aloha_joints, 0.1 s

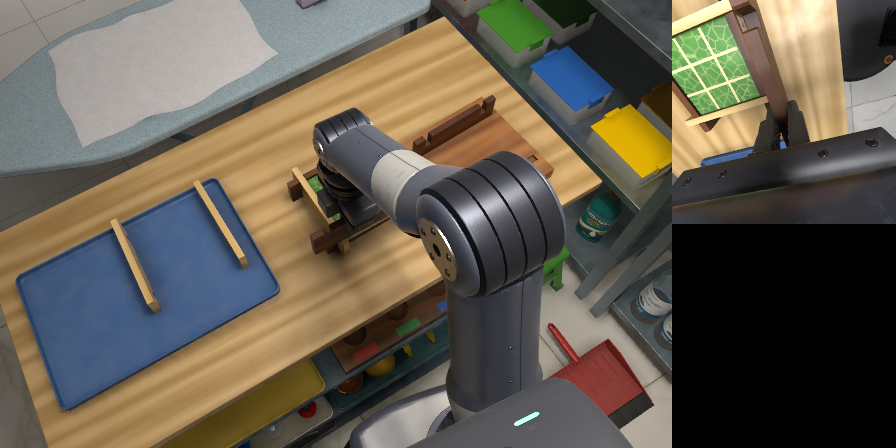R joints -11 26 97 1 58 87, 449 75 135, -1 1 -100, -98 -22 1, 12. Torso joints 511. Base. Camera -1 188 1009, 46 -9 -88, -29 -95 -5
[-0.184, 0.451, 1.694, 0.010, 1.005, 1.525, 0.11, 0.511, 0.000, 0.000, 0.000]

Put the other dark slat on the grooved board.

[-0.047, 0.456, 1.685, 0.004, 1.011, 1.384, 0.00, 0.511, 0.000, 0.000, 0.000]
